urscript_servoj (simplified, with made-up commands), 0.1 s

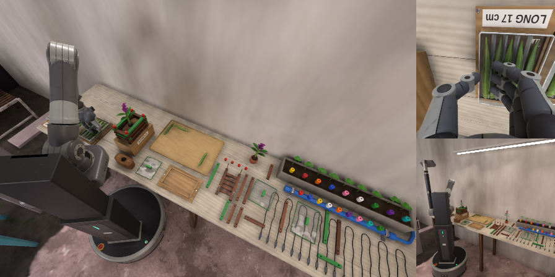R joints 9 46 31 119 -61 45 -11, 472 106 65, -8 -13 -99, 52 84 -16, 22, tips 0 -24 176, 30 21 178, 0 22 178, -30 22 178. Torso joints 836. Base. Camera -421 -517 1139, 57 -11 -81, -10 -99 6
servoj([0.1621, 0.7972, 0.5495, 2.0732, -1.0596, 0.7787, -0.1839])
rq_move(218)
set_thumb([0.000, -0.024, 0.176])
set_index([0.030, 0.021, 0.178])
set_middle([0.000, 0.022, 0.178])
set_ring([-0.030, 0.022, 0.178])
set_torso([0.836])
set_base([0.000, 0.000, 0.0000])

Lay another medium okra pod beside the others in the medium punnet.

rq_move(214)
set_thumb([0.000, -0.025, 0.176])
set_index([0.030, 0.022, 0.178])
set_middle([0.000, 0.023, 0.178])
set_ring([-0.030, 0.023, 0.178])
set_base([0.000, 0.000, -0.0005])
